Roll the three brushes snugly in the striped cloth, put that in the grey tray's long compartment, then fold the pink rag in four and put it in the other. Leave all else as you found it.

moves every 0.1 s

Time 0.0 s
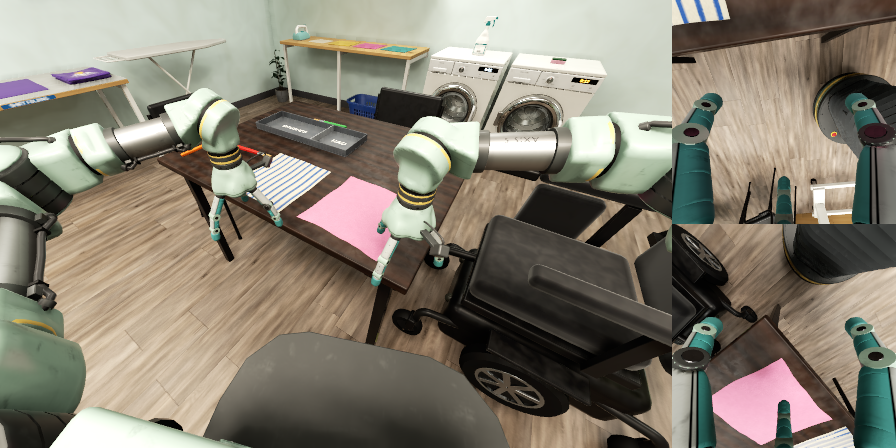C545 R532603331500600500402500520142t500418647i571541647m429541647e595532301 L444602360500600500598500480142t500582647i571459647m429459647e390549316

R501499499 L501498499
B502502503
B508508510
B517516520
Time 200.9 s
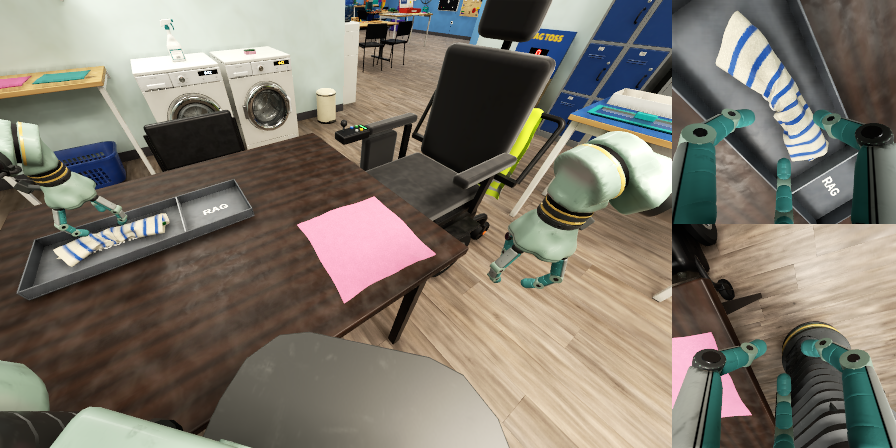C545 R586603321500600500480500402046t500469647i527515646m473515647e633554268 L345610368491598516449481584072t500544646i538478647m462478647e368551290

L573486489497513499500t500489500i489506500m510506500
L579492488497514498500t500498499i496502499m504502499
L582494487497515498500t500493499i491505498m509505498
L582495486496515498500t500499500i498501500m502501500
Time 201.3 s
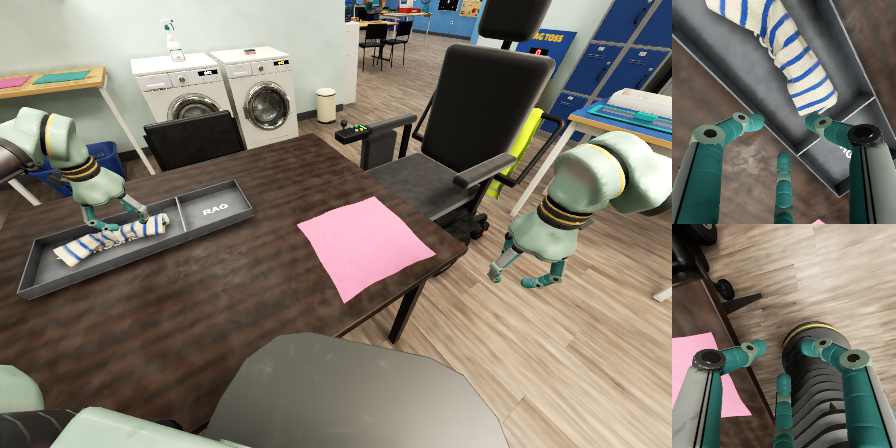C545 R586603321500600500480500402046t500469647i527515646m473515647e632554268 L368607365494599514462485591052t500535646i529483646m471483646e365551287

L582495486496515498500t500494499i493504498m507504498
L582495486496515498500t500499501i501499501m499500501e510493517
L582495486496515498500t500496499i495503499m504503499
L582494486496515499500t500501501i503498501m498499501
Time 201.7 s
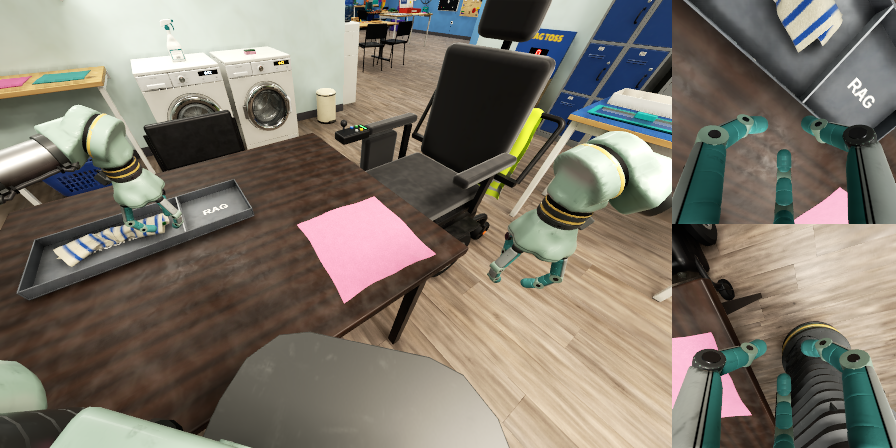C545 R586603321500600500480500402046t500469647i527515646m473515647e632554268 L394606361497599511477489597043t500531646i525485646m474485646e367549290

L582494485496515499500
L582494484496515499500
L582495484496515499500
L581495484496516499500
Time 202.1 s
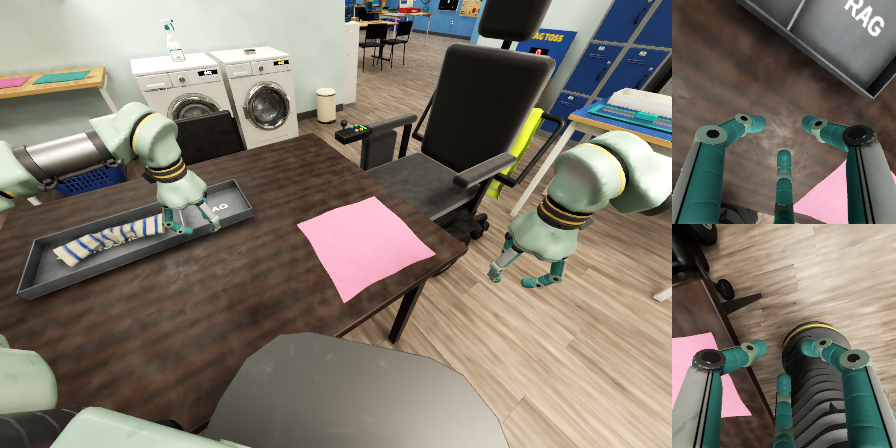C545 R586603321500600500480500402046t500469647i527515646m473515647e632554268 L420604357499600507493493600047t500532647i528484646m473485646e374547300

L581495484496516499500
L579496484496515500500e542491542
L572496486497514500500e543491539
L563496487497512500500
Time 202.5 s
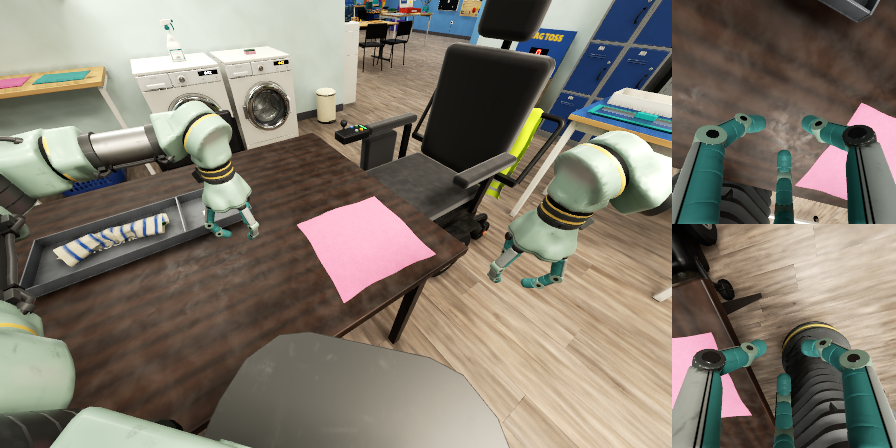C545 R586603321500600500480500402046t500469647i527515646m473515647e632554268 L445603352500600502510498599047t500532647i528484646m473485646e386544312

L548496490498510500500
L534497492498507499500
L519498495
hold
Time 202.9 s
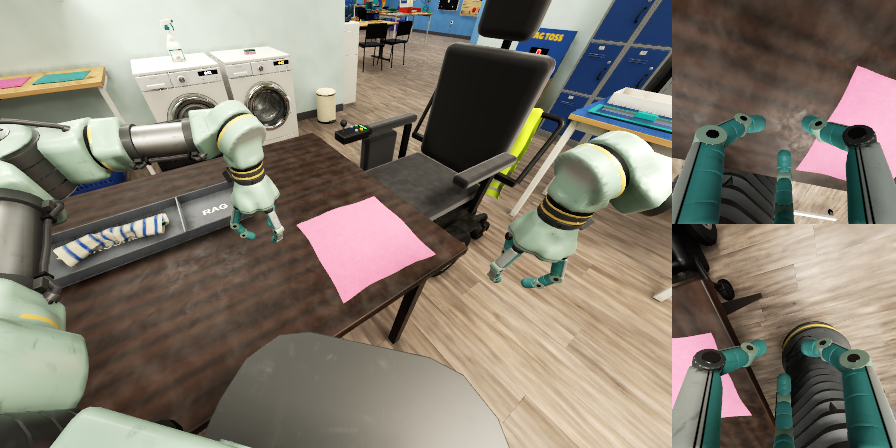C545 R586603320500600500480500402046t500469647i527515646m473515647e632554268 L458603349500600500520500598047t500532647i528484646m473485646e394543319

hold
L500499499500500500500
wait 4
L499499499
hold
hold
B501498502
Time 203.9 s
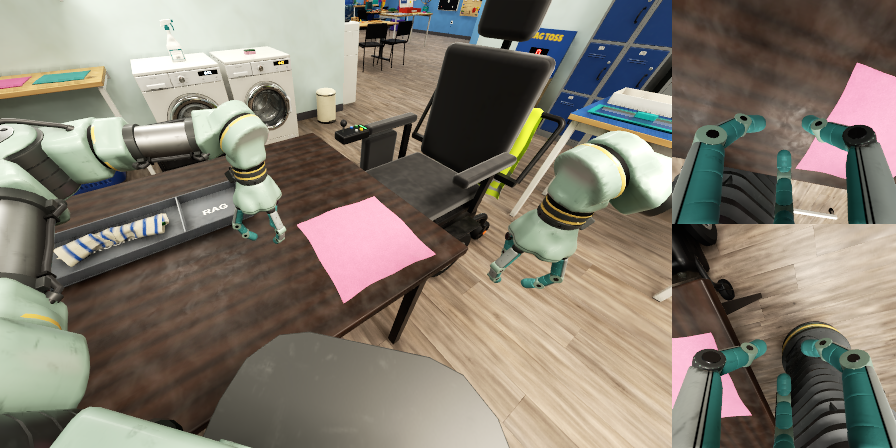C545 R586603320500600500480500402046t500469647i527515646m473515647e632554268 L459603349500600500520500598047t500532647i528484646m473485646e395543319

B503492509
B508482519
B512472530
B517462540
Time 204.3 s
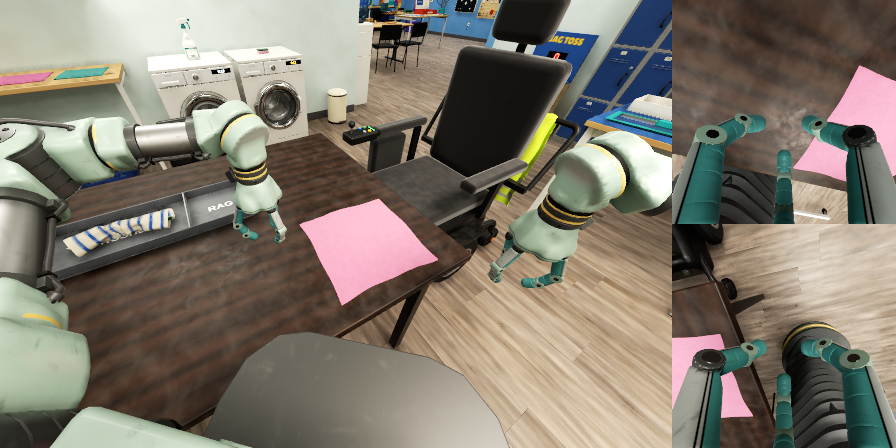C545 R587603321500600500480500402046t500469647i527515646m473515647e632554266 L460603349501600500520500598047t500532647i528484646m473485646e396543321

B520455548
B524448556
B527443562
B529439567
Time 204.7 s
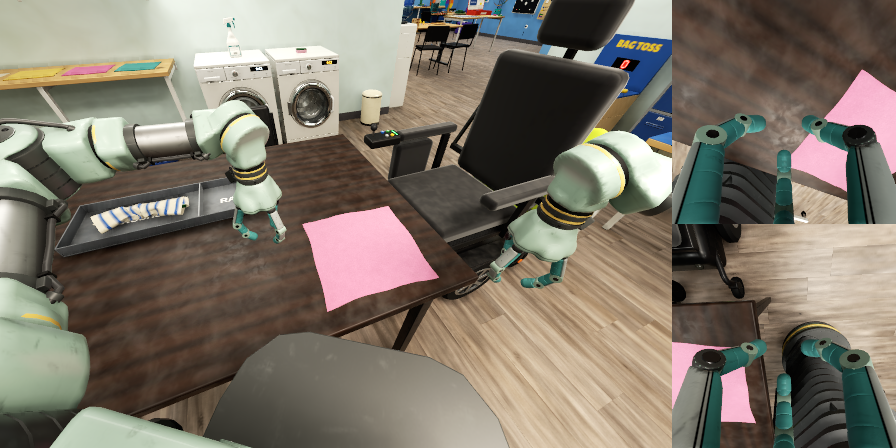C544 R586603321500600500480500402046t500469647i527515646m473515647e630554265 L459603349500600500520500598047t500532647i528484646m473485646e394543322

B530437569
B531435571
B531435571
B530437569
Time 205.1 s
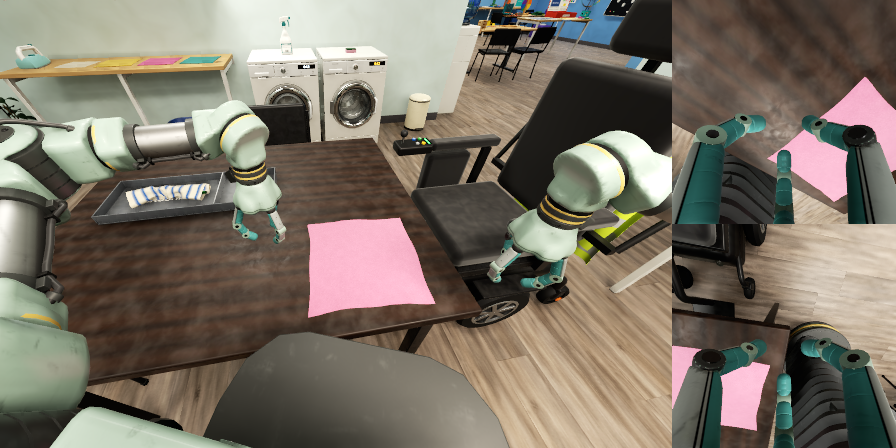C545 R586603321500600500480500402046t500469647i527515646m473515647e629554264 L459603349500600500520500598047t500532647i528484646m473485646e393543322

B529440565
B526445560
B523451553
B519458545
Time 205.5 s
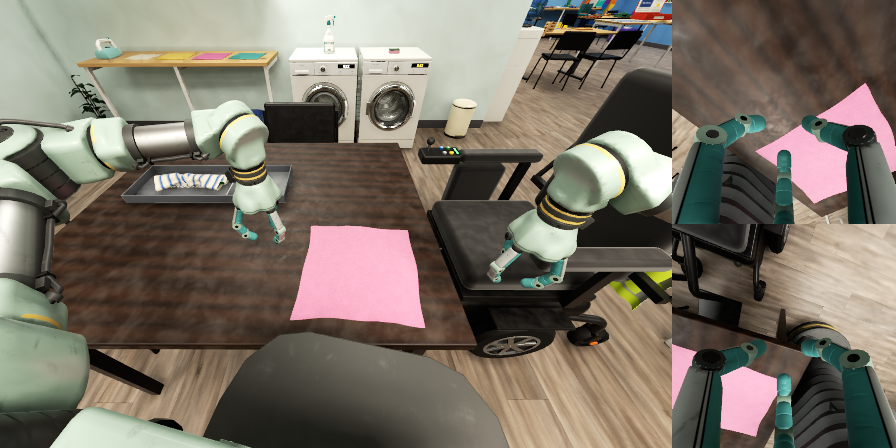C545 R586603321500600500480500402046t500469647i527515646m473515647e629554265 L459603349500600500520500598047t500532647i528484646m473485646e393543320

B515466536
B511476527
B506485516
hold
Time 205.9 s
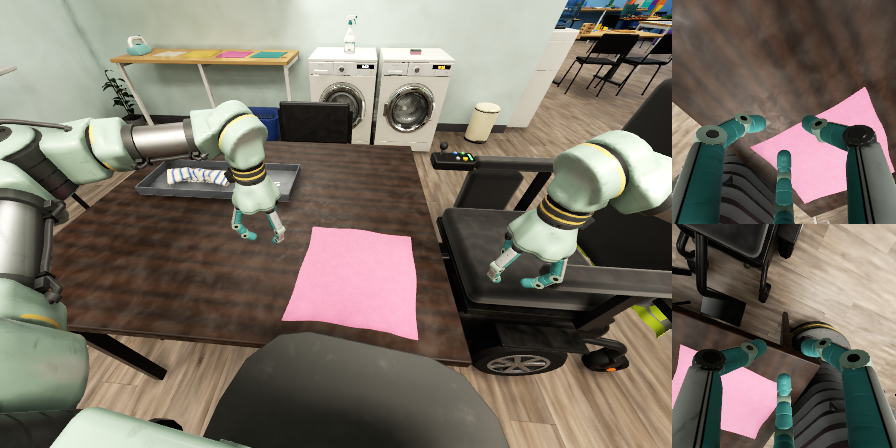C545 R585603320500600500480500402046t500469647i527515646m473515647e631553267 L458603349500600500520500598047t500532647i528484646m473485646e393543319

hold
hold
hold
hold
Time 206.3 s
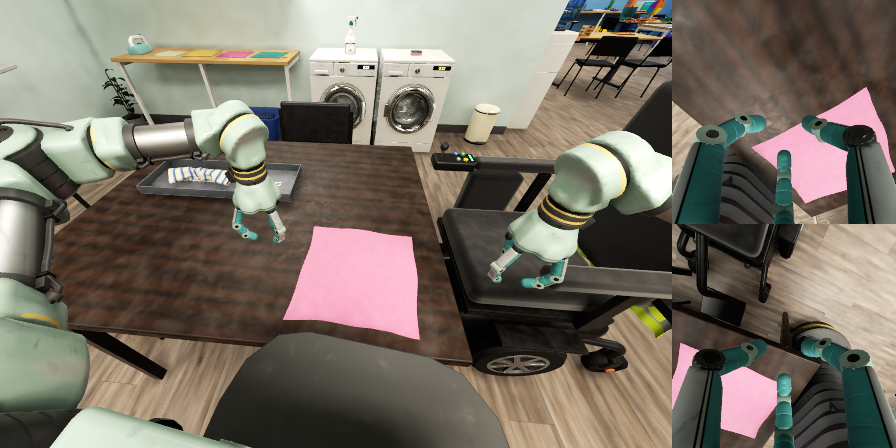C545 R586603321500600500480500402046t500469647i527515646m473515647e632554268 L459603349500600500520500598047t500532647i528484646m473485646e395543319

hold
hold
hold
R490501497t500499500i501501500m499501500 L505503491
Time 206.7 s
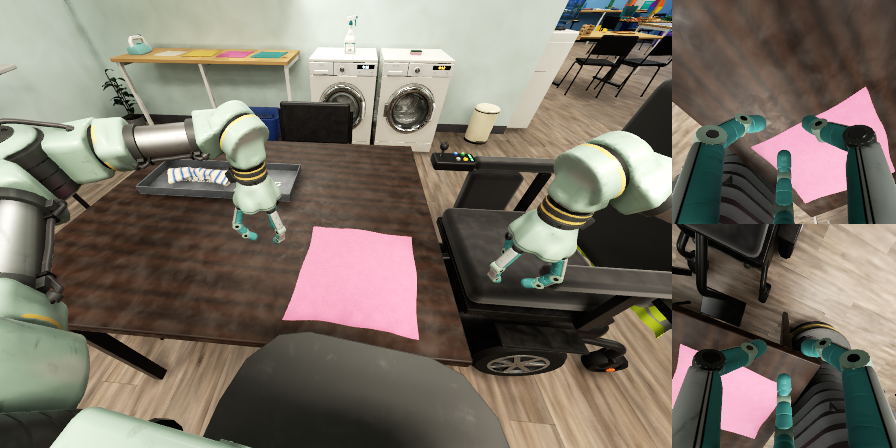C545 R586603320500600500480500402046t500469647i527515646m473515647e632554268 L459603349500600500520500598047t500532647i528484646m473485646e395543319

R479505495 L511507483
R464510492 L521514471
R451513490500499500500 L528519461500499500500
R438517488 L536524452
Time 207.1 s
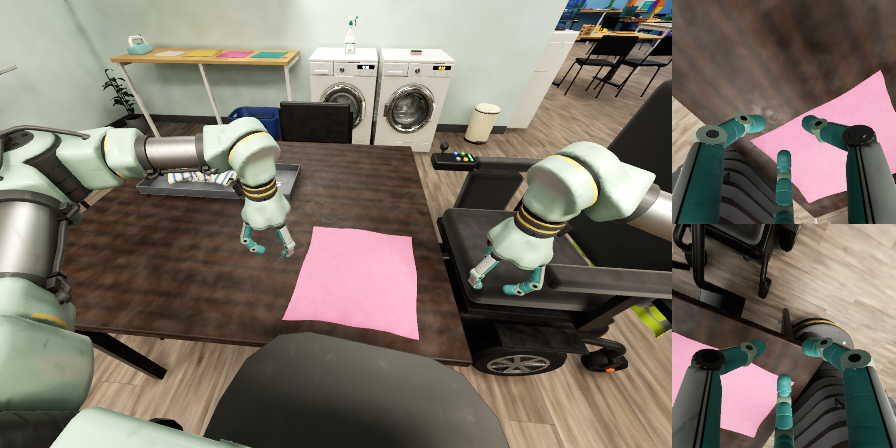C545 R575606318500600500480500402048t500468647i528516646m472516647e629556273 L465608340500600500519500598047t500532647i528484646m473485646e397545321

R430519486 L539527446500498500500
R425521484500499500500 L538528447
R425521484 L534528452
R431522485500498500500 L525528464
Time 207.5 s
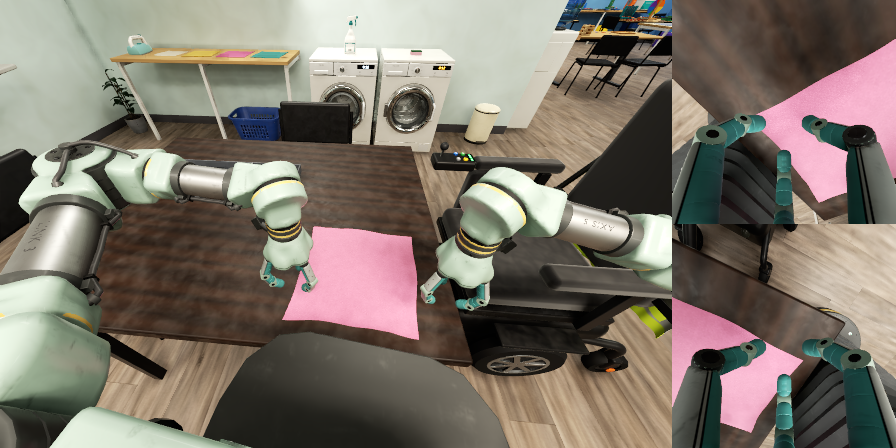C545 R552613314501600500481500402048t500468647i528516646m472516647e618562286 L477617324500600500518500598047t500532647i528484646m473485646e406552327

R440522487 L516529476
R455524490 L508527487
R469526493 L504523494
R482526495 L501515497
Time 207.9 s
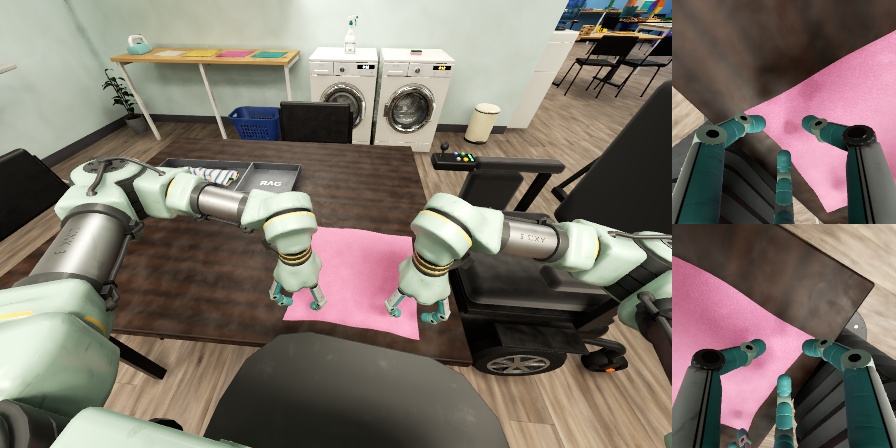C545 R537621311501600500483500402048t500468647i528516646m472516647e606569296 L481625320500600500518500598047t500532647i528484646m473485646e412559329

R491523497
R497515498
hold
hold
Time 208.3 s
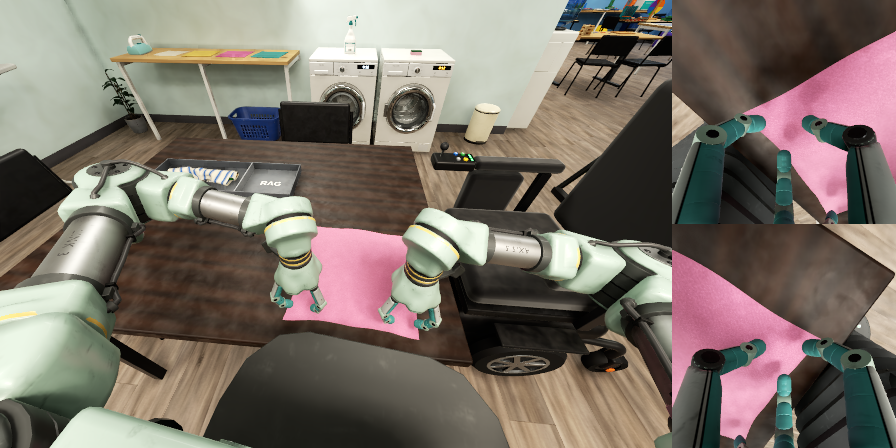C545 R536627311500600500482500402048t500468647i528516646m472516647e604574296 L480627320500600500518500598047t500532647i528484646m473485646e412560329

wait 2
R501504497 L498504499
R501509495 L495509498
R501513494 L494513498
R501512495 L495512498
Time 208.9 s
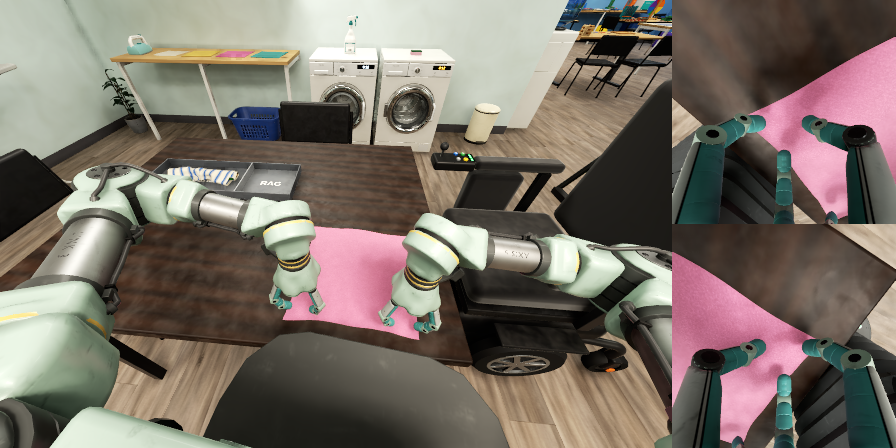C545 R536629310500600500483500402048t500468647i528516646m472516647e604575295 L479629320500600500518500598047t500532647i528484646m473485646e410562328

R501508497 L498508499
hold
hold
hold
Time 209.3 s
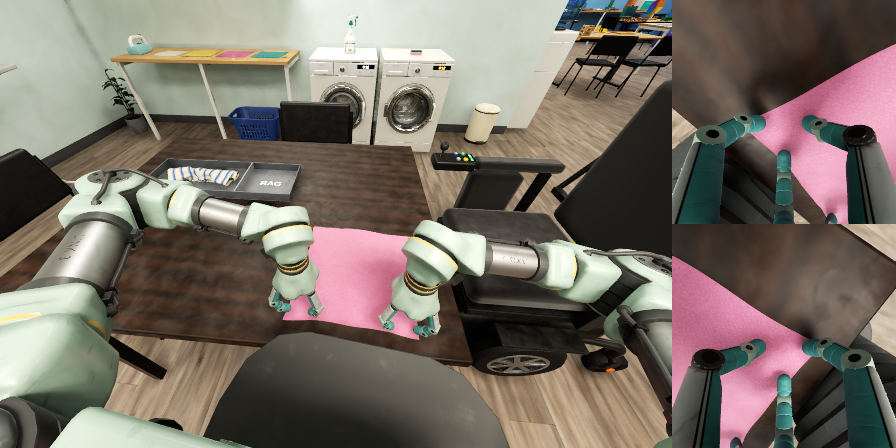C545 R536631309500600500483500402048t500468647i528516646m472516647e604577295 L479631320500600500518500598047t500532647i528484646m473485646e410563328

hold
R500500499 L500499499
R500501499 L500500499
R500502499 L500502499
R500502499 L500502499500499500500
Rt500505500i496497500m504497500 L500502499t500495500i497502500m504502500
